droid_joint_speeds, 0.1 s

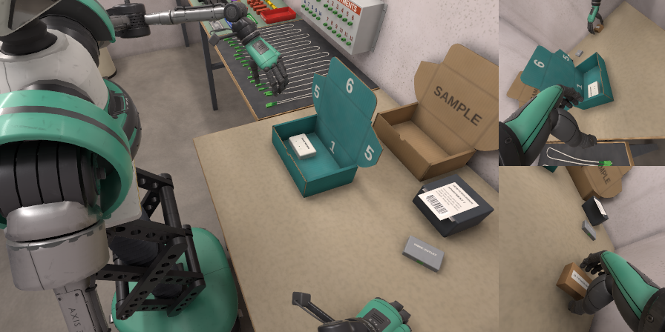R joints -11 41 19 97 56 -50 -40, 447 -479 19, 19 -21 -96, 92 37 10, 72, tips 13 4 124, 21 90 125, 4 90 125, -12 91 122, -27 89 109. L joints 48 61 -46 105 90 -61 -42, 484 195 166, 16 -1 -99, -33 94 -7, 75, tips 15 -2 125, 21 -92 126, 4 -92 126, -13 -92 122, -27 -93 108. Torso joints 342. Base. Camera 189 -517 693, 20 62 -76, 94 -34 -4

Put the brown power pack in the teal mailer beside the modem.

[0.00, 0.00, 0.00, 0.01, -0.01, 0.00, 0.01, 0.36, -0.001, 0.011, 0.000, 0.000, -0.013, 0.000, 0.000, -0.013, 0.000, 0.000, -0.011, 0.000, 0.000, -0.015, 0.002, 0.00, 0.00, 0.00, -0.01, 0.01, 0.00, -0.01, 0.22, 0.000, 0.000, 0.000, 0.000, 0.000, 0.000, 0.000, 0.000, 0.000, 0.000, 0.000, 0.000, 0.000, 0.000, 0.000, -0.001, 0.000, 0.000, 0.00]
